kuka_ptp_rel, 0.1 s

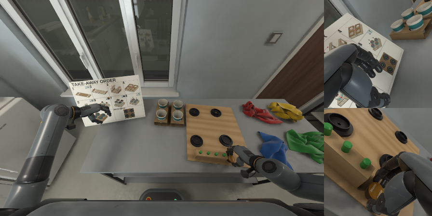R joints 8 113 -78 127 -49 -24 143, 309 -377 36, -1 0 -100, 100 1 -1, 33, tips 17 22 124, 26 71 125, 6 71 125, -13 40 66. L joints -5 37 14 114 72 -72 -32, 508 341 134, 13 -21 -97, -77 60 -23, 44, tips 17 -17 124, 26 -77 124, 6 -77 124, -15 -77 121. Torso joints 742. Base. Head 0 49. Camera 129 -1 654, 66 0 -75, 0 -100 0

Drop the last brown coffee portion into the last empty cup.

R: PTP_REL {A1 0.01, A2 -0.01, A3 0.01, A4 -0.07, A5 -0.07, A6 0.06, A7 0.10}
R: GRIP(28.5)
R: SET_thumb({thumb_x 0.0, thumb_y 2.6, thumb_z 0.0})
R: SET_index({index_x -0.1, index_y -3.2, index_z -0.5})
R: SET_middle({middle_x 0.0, middle_y -3.2, middle_z -0.5})
L: PTP_REL {A1 0.02, A2 0.00, A3 -0.04, A4 0.03, A5 -0.05, A6 0.00, A7 0.05}
L: GRIP(43.8)
